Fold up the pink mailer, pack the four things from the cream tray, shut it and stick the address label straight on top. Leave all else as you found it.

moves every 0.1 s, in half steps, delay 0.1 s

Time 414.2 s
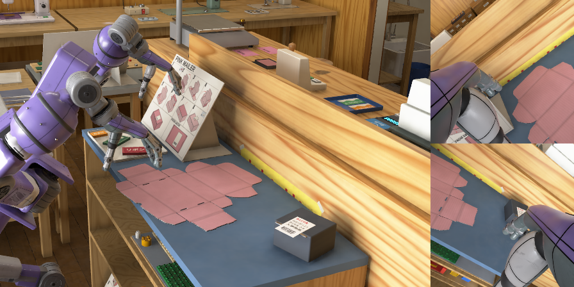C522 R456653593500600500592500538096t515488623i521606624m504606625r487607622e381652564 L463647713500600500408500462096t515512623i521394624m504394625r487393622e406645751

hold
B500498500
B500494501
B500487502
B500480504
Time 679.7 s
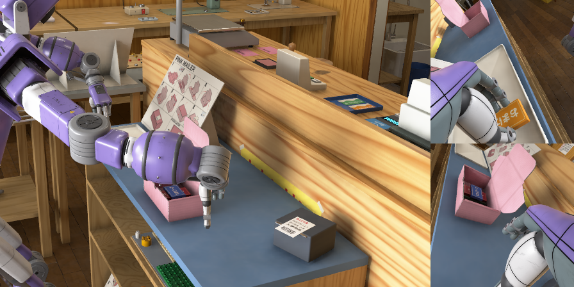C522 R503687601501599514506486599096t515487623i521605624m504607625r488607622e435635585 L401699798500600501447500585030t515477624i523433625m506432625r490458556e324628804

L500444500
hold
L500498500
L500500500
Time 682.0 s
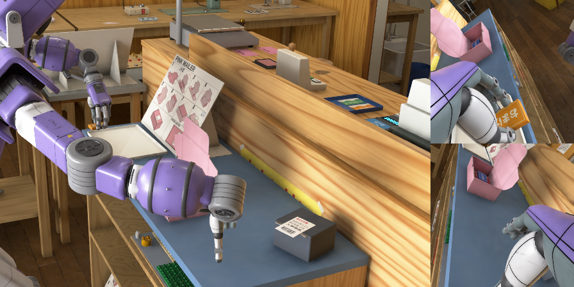C522 R510687560501599514505486599096t515488623i521605624m504607625r488607622e442635543 L408691757500600500446500584030t514477624i524433625m505433625r490457556e329626761

B493474500
B494479501
B495483500
B497489500
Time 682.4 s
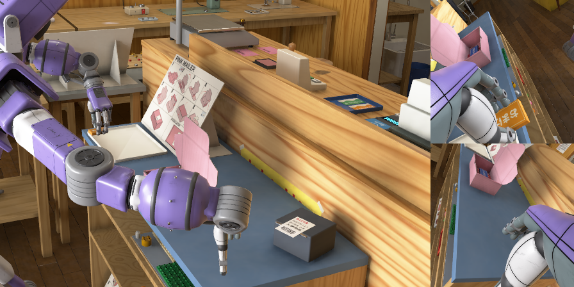C522 R512687550501599514505486599096t515488623i521605624m504607625r488607622e444635533 L409691747500600500446500584030t514477624i524433625m505433625r490457556e331626752

hold
hold
hold
hold
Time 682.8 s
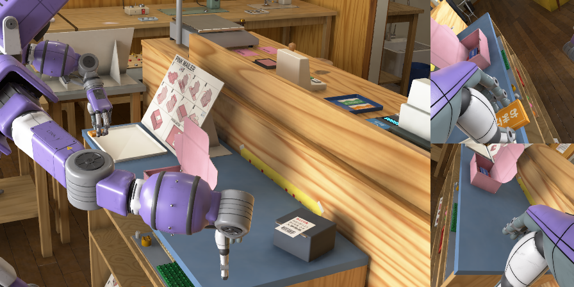C522 R512687548501599514505486599096t515488623i521605624m504607625r488607622e444635532 L410692745500600500446500584030t514477624i524433625m505433625r490457556e331626751

hold
hold
hold
hold
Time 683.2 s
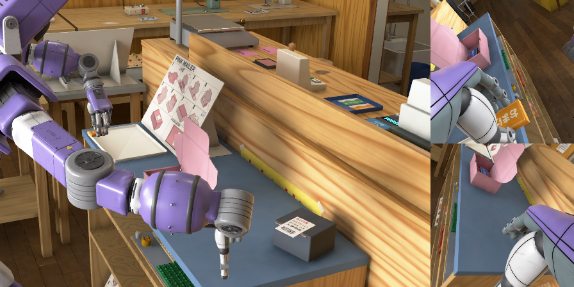C522 R512687548501599514505486599096t515488623i521605624m504607625r488607622e444635532 L410692745500600500446500584030t514477624i524433625m505433625r490457556e331626751

hold
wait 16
R493500524507510511500 L523500481500502500500
R487498546516520521500 L545500461
R485500558518524524500 L556500451500504500500
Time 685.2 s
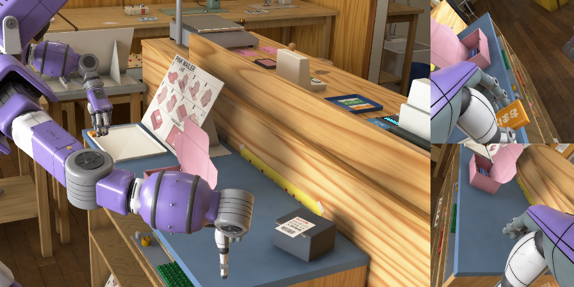C522 R511686552497598517510483598096t515488623i521605624m504606625r488607622e443636531 L413692742500600500447500585030t514478624i524433625m505433625r490457556e334628751

R485500558518524524500 L555498453
R483500557520522525500 L556498451500504500500
R485498558520524525500 L556500451500504500500
R485500558520524525500 L555500453500504500500t506460484i496521492
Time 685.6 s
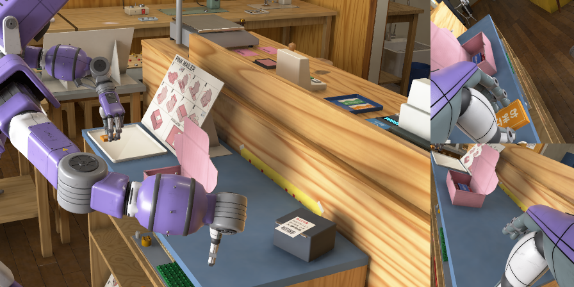C522 R508686564484593532530474592096t515488623i521605624m504606625r488607622e440636528 L424691732499600500449500586030t514478624i524433625m505433625r490457556e344632752

R483500557520524525500 L555500453
R483500557520524525500 L556500451501504498500e557512498
R483500557518524524500 L556500451501504498500e558508496
R483500557518524524500 L555498453498504499500
